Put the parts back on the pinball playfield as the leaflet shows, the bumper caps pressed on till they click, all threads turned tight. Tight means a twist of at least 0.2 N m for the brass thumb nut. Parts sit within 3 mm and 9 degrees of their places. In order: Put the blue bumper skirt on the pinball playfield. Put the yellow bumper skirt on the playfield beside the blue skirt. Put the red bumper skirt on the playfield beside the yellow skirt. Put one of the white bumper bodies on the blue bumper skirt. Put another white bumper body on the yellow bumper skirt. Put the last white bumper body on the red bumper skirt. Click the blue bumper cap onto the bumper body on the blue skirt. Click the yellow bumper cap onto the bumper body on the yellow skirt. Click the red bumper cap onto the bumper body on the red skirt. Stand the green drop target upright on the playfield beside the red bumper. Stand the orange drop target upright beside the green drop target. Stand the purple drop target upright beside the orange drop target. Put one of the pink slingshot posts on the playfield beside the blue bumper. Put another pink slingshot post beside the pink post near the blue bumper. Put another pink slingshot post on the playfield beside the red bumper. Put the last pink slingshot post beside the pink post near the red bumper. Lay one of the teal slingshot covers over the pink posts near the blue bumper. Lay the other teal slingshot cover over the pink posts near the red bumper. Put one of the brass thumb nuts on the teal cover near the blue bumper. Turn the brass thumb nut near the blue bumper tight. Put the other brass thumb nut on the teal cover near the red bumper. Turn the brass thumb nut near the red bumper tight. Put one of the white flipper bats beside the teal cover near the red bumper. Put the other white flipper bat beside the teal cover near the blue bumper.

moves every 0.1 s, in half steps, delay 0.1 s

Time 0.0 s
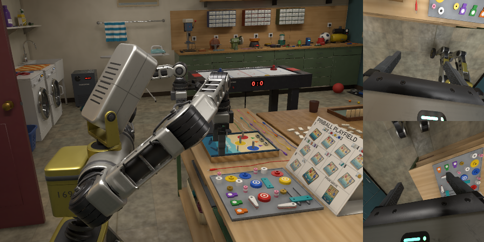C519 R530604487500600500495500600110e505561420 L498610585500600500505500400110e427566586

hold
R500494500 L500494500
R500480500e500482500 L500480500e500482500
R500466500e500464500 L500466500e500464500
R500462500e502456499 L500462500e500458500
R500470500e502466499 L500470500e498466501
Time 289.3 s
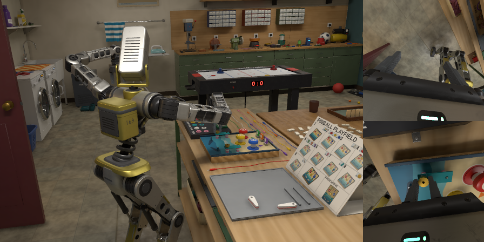C519 R549668691500600500598500518026e547619619 L397601738500600500576500435110e346558688

R500498500501612502500
R500498500501612502500
R500498500500612500500
R501498502500612500500
R502498499500612500500e491518502
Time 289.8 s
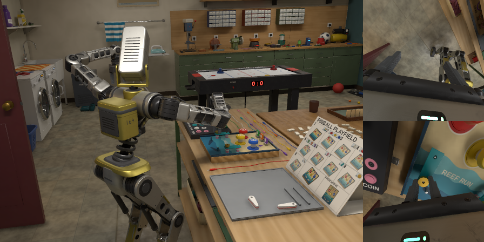C519 R549668691500600500565500424026e546622619 L397601738500600500576500435110e346558688

R502498499500612500500
R502498499500612500500
R502498499500612500500
R502498499500612500500
R502498499500612500500
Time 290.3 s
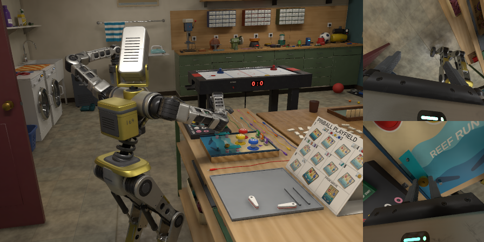C519 R549669691500600500467500406026e543626620 L396601738500600500576500435110e346558688

R502498499500604500500
R502498499500566500500
hold
hold
hold
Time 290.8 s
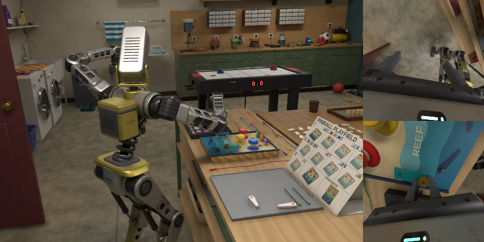C519 R549669691500600501419500441026e542629621 L396601738500600500576500435110e346558688

R502498499499454498510
R502498499499408498509
R500498500500390500500
R500502500500390500500e506492498
R500500500500390500500
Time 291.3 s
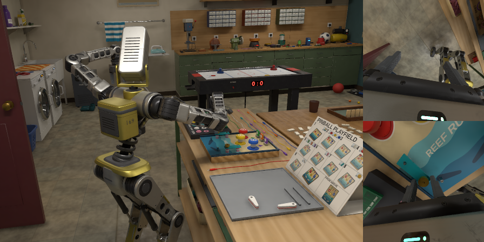C519 R550668691500600500470500405035e543626620 L397601738500600500576500435110e346558688

R498502501500390500500
R500500500500390500500
R500500500500388500500
R500500500500388500500
R500500500500390500500
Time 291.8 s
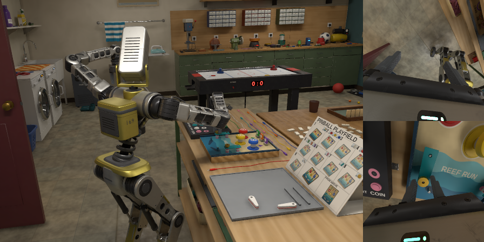C519 R549668691500600500567500426035e545623620 L397601738500600500576500435110e346558688

R500500500500390500500
R500500500500390500500
R500498500500390500500
R500500500500390500500
R500500500500390500500
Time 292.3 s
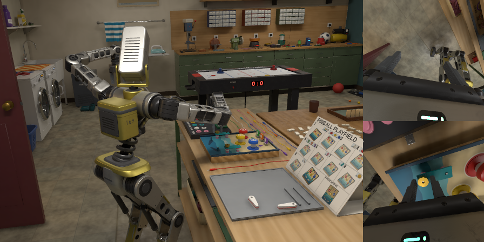C519 R549668691500600500598500519035e547619619 L396601738500600500576500435110e346558688

R500500500500390500500
R500500500500388500500
R500500500500388500500e502496499
R500500500500390500500
R500500500500390500500
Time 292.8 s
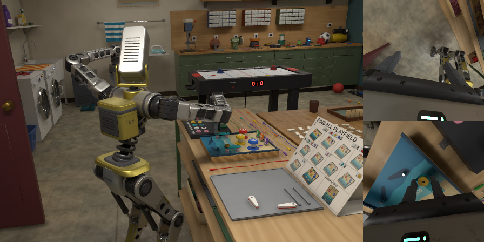C519 R550668691500600500533500594035e548616619 L396601738500600500576500435110e346558688

R500498500500390500500
R500500500500390500500
R500500500500390500500
R500500500500388500500
R500500500498388501500
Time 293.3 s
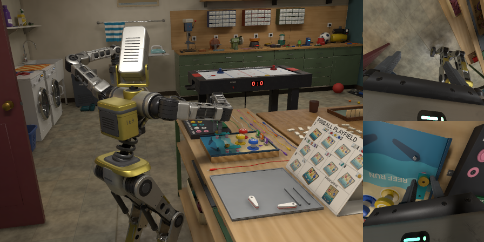C519 R549668691500600500436500577035e549614619 L396601738500600500576500435110e346558688

R500500500500396500500
R500500500500430500500
R500500500500474500482
R500500500500534500500
R502500499500584500500
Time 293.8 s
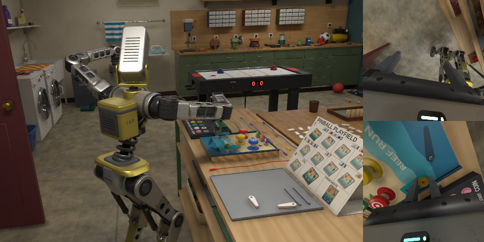C519 R549668691500600500404500529026e549612619 L396601738500600500576500435110e346558688

R502500499500608500500
R500500500500612500500e497512503
R500500500500610500500
R500500500500610500500
R502500499500610500500
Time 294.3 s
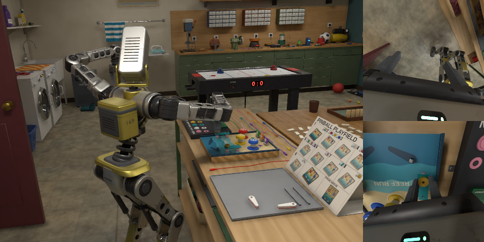C519 R549668691500600500471500596026e549615619 L397601738500600500576500435110e346558688

R502500499498610501500
R502500499498612501500
R500500500500612500500
R500500500499610498500e494514502
R500500500500610500500
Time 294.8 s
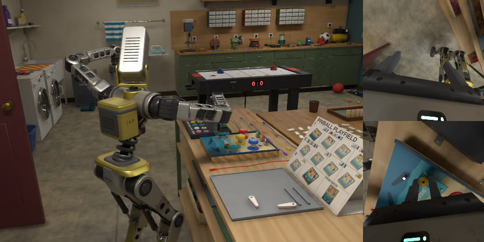C519 R549668691500600500567500574026e548617619 L396601738500600500576500435110e346558688

R500500500500610500500
R502498499500610500500
R502498499500610500500
R500498500500610500500
R500498500500612500500
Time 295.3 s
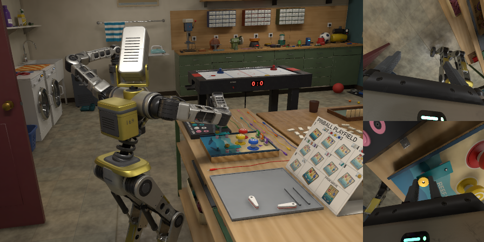C519 R549668691500600500598500481026e547620619 L396601738500600500576500435110e346558688

R500498500500612500500
R502498499500610500500e493516501
R502498499500610500500
R502498499500610500500
R500498500500602500500
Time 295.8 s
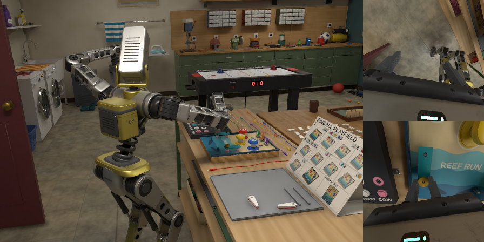C519 R549668691500600500533500406026e545624619 L396601738500600500576500435110e346558688

R502498499500566500500
hold
hold
hold
R500498500500548500500
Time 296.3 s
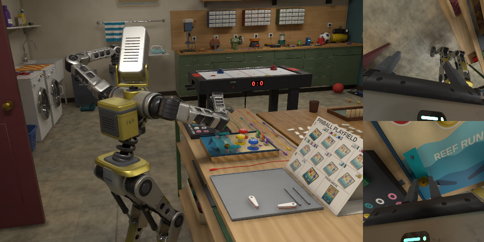C519 R549668691500600500496500400026e544625620 L397601738500600500576500435110e346558688

R500498500500588500500
R500500500498566501500
R500500500498524501500
R498500501500504500500
hold
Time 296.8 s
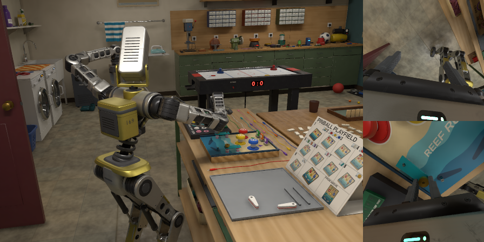C519 R550668691500600500454500411025e543626620 L397601738500600500576500435110e346558688

hold
R498500501500544500500
R498500501500584500500e488518505
R500500500500564500500
R500500500500526500500
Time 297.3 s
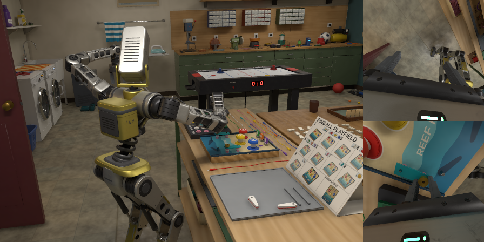C519 R549668691500600500426500433026e542628621 L396601738500600500576500435110e346558688

hold
hold
R500500500500502500512
hold
R500498500
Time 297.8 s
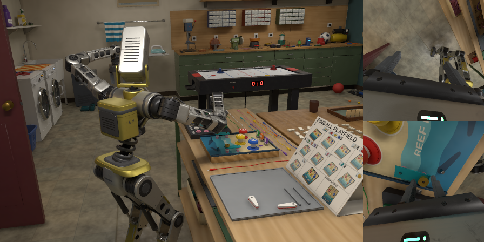C519 R549668691500600500423500437038e542629621 L396601738500600500576500435110e346558688

R502488499
R502474496500496500500
R511466480500484500500e523476480
R522464458500474500500e540466458
R532476439500466500500e547466435
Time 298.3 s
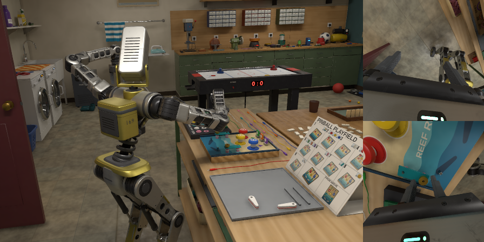C519 R551663688500600500428500431038e544626619 L396601738500600500576500435110e346558688

R534494429500462500500e544472422
R534504423500462500500e535484417
R534506420498462501500
R531506420498462501500
R530506419500462500500
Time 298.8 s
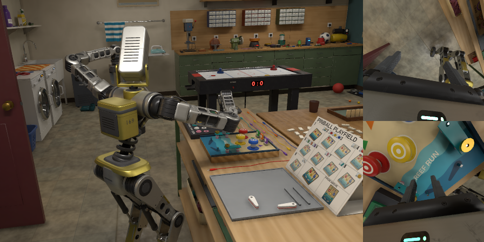C519 R560661668500600500456500410038e554620599 L396601738500600500576500435110e346558688

R529506420500462500500
R529506420500462500500
R526506420498460501500
R525506418498460501500
R522506418500462500500
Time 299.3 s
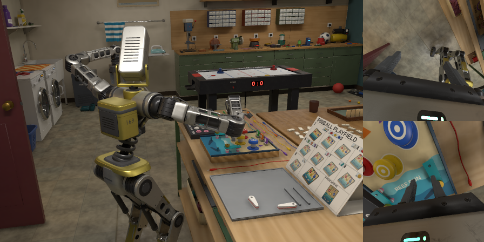C519 R568663646500600500491500400038e556618577 L397601738500600500576500435110e346558688

R520506416500462500500
R518506416500462500500
R518506416500462500500
R515506416500462500500
R513506414500460500500
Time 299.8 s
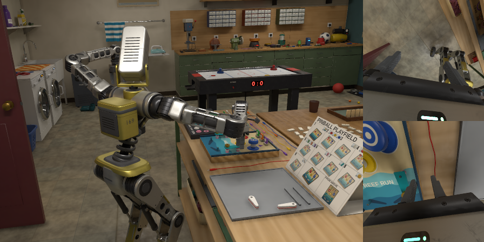C519 R573665623500600500527500404038e553611556 L397601738500600500576500435110e346558688

R512506416498460501500
R509508416498462501503
R506508415500462500500
R505506414500462500500
R505506414500462500500
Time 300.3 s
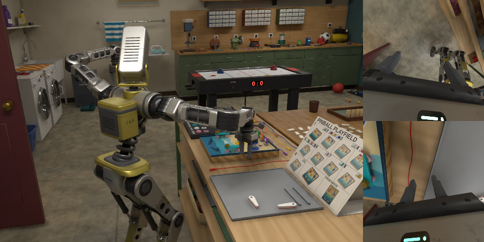C519 R575667600500600500560500420041e544598538 L397601738500600500576500435110e346558688

R503506415500460500500
R501506415500460500500e458454467
R498506415500462500500e457462468
R496506416500462500500
R495506415500460500500
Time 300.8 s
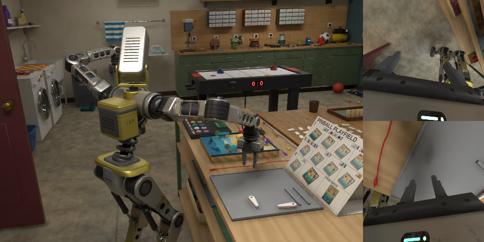C519 R576668576500600500584500446041e533585528 L396601738500600500576500435110e346558688

R492506414500460500500
R492506414500460500500
R491506416500460500500
R488506415500462500500
R487504414499462498500
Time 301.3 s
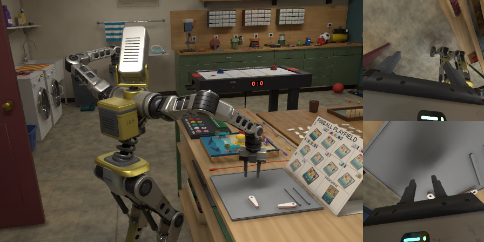C519 R573670553500600501598500480041e522576523 L397601738500600500576500435110e346558688

R486506417499460498500e463496482
R484512424498462501500
R485516434498468501500
R490518458500476500500
R497518481500486500500
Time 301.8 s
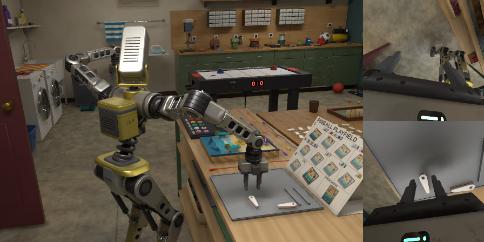C519 R570673533500600500599500512041e514575519 L397601738500600500576500435110e346558688

R500512494500492500500
hold
R500500500
hold
hold
R498510501498502501500
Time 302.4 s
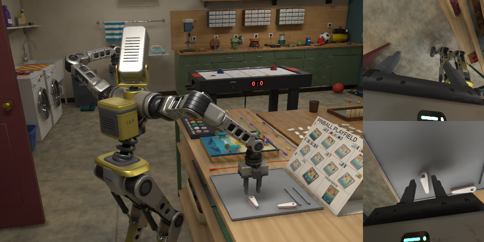C519 R569675532500600500598500518041e514576518 L397601738500600500576500435110e346558688

R498522501
R500534503
R500540500
R500532500
R500518500
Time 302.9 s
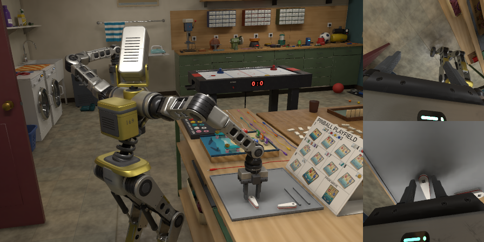C519 R569683532499600500599501517041e517578519 L397601738500600500576500435110e346558688

R498508501
hold
R500500500
R500500500500500500476
hold
hold
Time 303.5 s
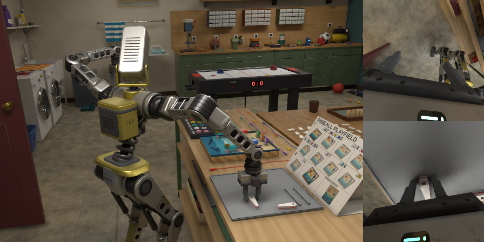C519 R569684532499600500599501517033e519579520 L396601738500600500576500435110e346558688

hold
hold
R500500500500500500493
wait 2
R501488502
R499474508500502500500
R492468533500504500500e483486496
R487470564500506500500
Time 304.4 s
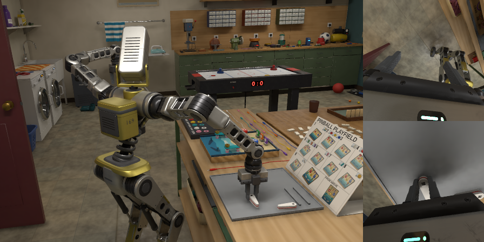C519 R569682533500600500599500516023e518578519 L397601738500600500576500435110e346558688

R484474585500508500500
R481480598500508500500
R481484604500508500500
R479486605500508500500
R478484603500508500500e530520511
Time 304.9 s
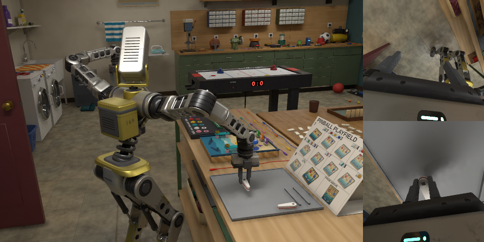C519 R565675555500600499600500510023e520575522 L396601738500600500576500435110e346558688

R480484602501510502500
R481484604503510500500
R481484604500508500500
R481484604500508500500
R480484602500510500500
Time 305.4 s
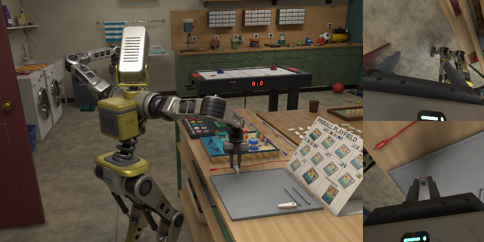C519 R559671584500600499600500502023e530583526 L396601738500600500576500435110e346558688

R478484603500510500500
R479484605500508500500
R481484604500508500500
R481484604502508499500
R480482602502508499500
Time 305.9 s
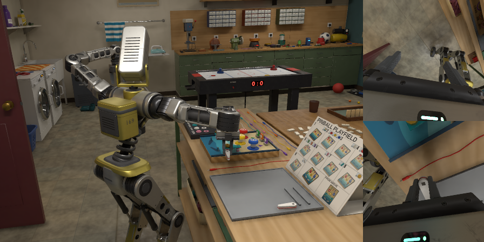C519 R554666612500600499600500494023e546601541 L397601738500600500576500435110e346558688

R480484602500508500500e539554601
R479484605501508502500
R479484605500508500500
R480484602500508500500
R480484602500508500500
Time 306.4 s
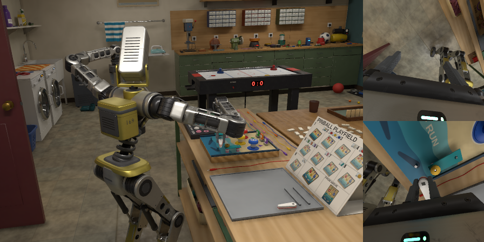C519 R548662640500600499599500486023e556615569 L397601738500600500576500435110e346558688

R478484603502508499500
R478486603502508499500e495494605
R479496605502508499500e491482600
R481508601501508502500e482490595
R484530582501508502500
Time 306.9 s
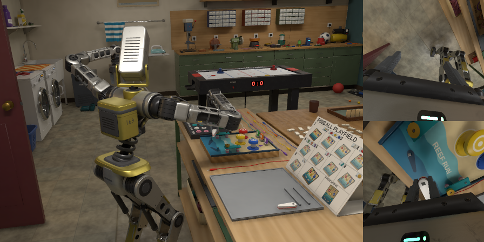C519 R542658668500600499598500478023e555617599 L396601738500600500576500435110e346558688

R488548560502508499500
R493550532
R498536510
R500518500501502502500
hold
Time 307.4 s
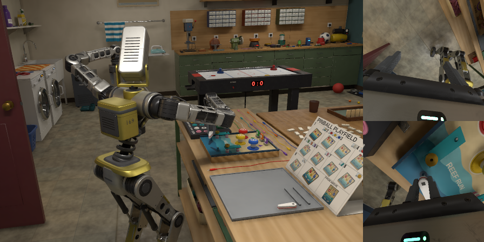C519 R540668682500600499596500473023e551620611 L396601738500600500576500435110e346558688

R500500500500500500500
hold
hold
R500506500500502500500
R500514500
R500520500
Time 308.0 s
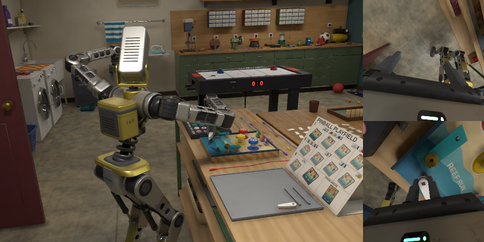C519 R540669682500600500596500472023e550620611 L396601738500600500576500435110e346558688

R500522500
R500526500
R500528500
R500520500
R500512500
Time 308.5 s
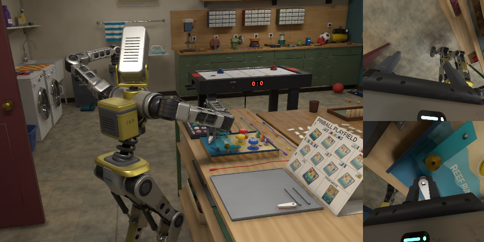C519 R540675682500600499596500472023e550623611 L396601738500600500576500435110e346558688

hold
hold
hold
R500500500502500499512
hold
hold
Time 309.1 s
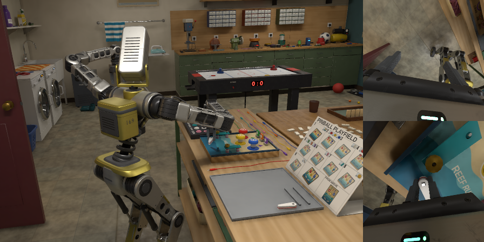C519 R540677682500600500596500472025e550624610 L396601738500600500576500435110e346558688

hold
R500494500
R500482500
R503460492500504500500
R509438479498508501500
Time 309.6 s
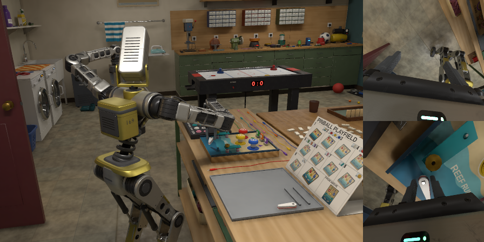C519 R540674682500600500596500471035e550623610 L397601738500600500576500435110e346558688

R519434457500512500500
R529448433500518500500
R538468412500520500500
R540486402498518501500
R540500402498518501500
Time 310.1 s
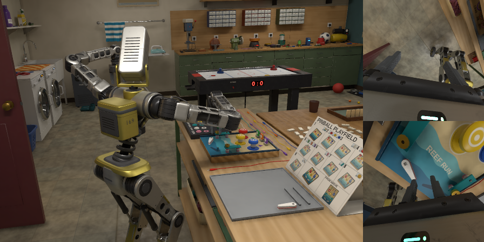C519 R547661665501600500591500458035e556617597 L397601738500600500576500435110e346558688

R540508402498520501500
R541508401500520500503
R541508401500520500500
R541508401500518500500
R541508401498518501500
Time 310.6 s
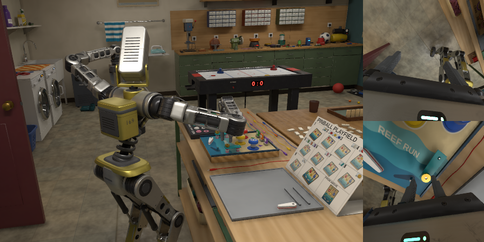C519 R558663638500600501581500442038e556614569 L396601738500600500576500435110e346558688

R541506401498520501500
R540506402500520500500
R541508401500520500500
R541508401500518500500
R541508401500518500500
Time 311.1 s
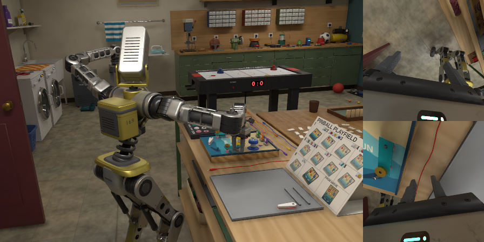C519 R569665611500600500569500428038e548603544 L396601738500600500576500435110e346558688

R541508401499520498500
R541506401499520498500
R541506401500520500500
R541508401498518501503e468472472
R541508401498518501500e472480477
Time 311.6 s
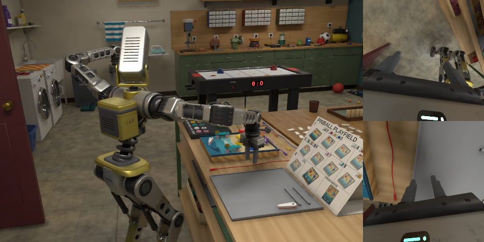C519 R580667584500600500555500417038e538590531 L396601738500600500576500435110e346558688

R541508404500520500500e476484481
R543506403500520500500e484490487
R541508401500518500500
R540508402499518498500
R540508402499520498500
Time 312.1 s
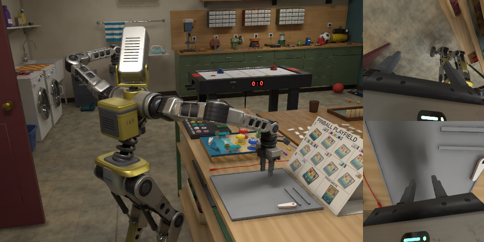C519 R592669557500600501540501408041e532587527 L397601738500600500576500435110e346558688

R541506401500520500500
R541508401500520500500
R541508401499518498500
R538510406499518498500
R535512415498518501500
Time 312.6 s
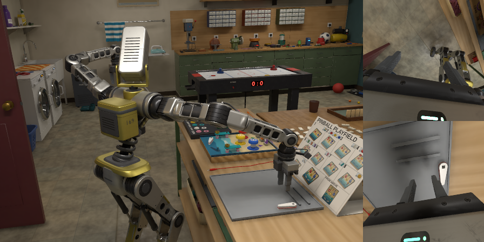C519 R603671530500600500522500403041e535589529 L396601738500600500576500435110e346558688

R529518436498514501500
R516522463499508498500
R507518483499506498500
hold
hold
